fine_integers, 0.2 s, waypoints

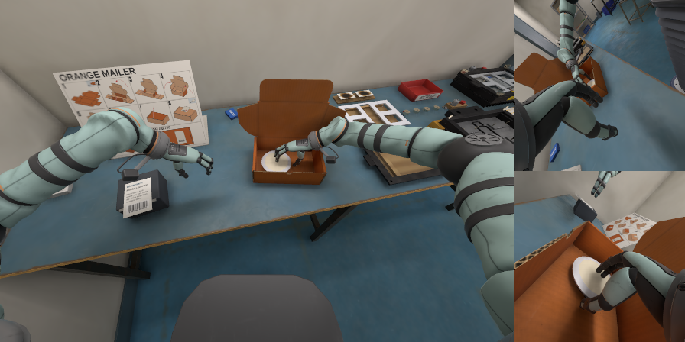R 561 -107 29, -7 28 -96, 18 95 26, 54, tips 13 6 104, 18 73 105, 3 72 105. L 439 170 137, 2 -3 -100, -22 98 -3, 50, tips 12 -8 105, 18 -70 105, 4 -70 105. Base. Head 0 46. Camera 162 1 554, 56 0 -83, 0 -100 0
56127,-10691,2911,-2651,-30074,-4138,5418,1270,554,10416,1773,7254,10508,339,7210,10492,43860,16973,13700,-3421,31014,-455,4957,1238,-808,10482,1757,-7022,10508,376,-7028,10509,0,0,0,21,7988

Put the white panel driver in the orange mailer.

56056,-10711,2927,-2637,-30088,-4104,5419,1260,520,10451,1776,7276,10508,344,7232,10495,43863,16971,13697,-3421,31009,-456,4970,1241,-793,10481,1753,-7043,10508,380,-7038,10507,-9,17,-4,25,7982
